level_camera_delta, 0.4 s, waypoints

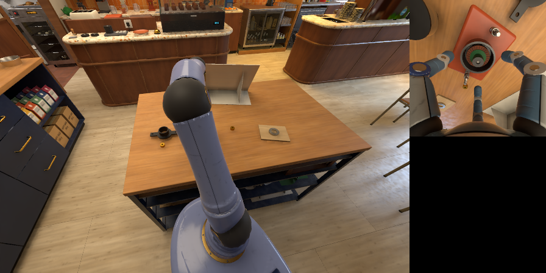R -33 496 572, 0 100 0, -12 0 99, 93, tips 0 -55 147, 47 27 146, -47 28 146. Base. Head -30 48. Camera 645, 0 74 67, 100 0 0

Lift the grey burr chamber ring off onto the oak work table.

R500545500500500500499t500500500i500501500m500500500 B500500500
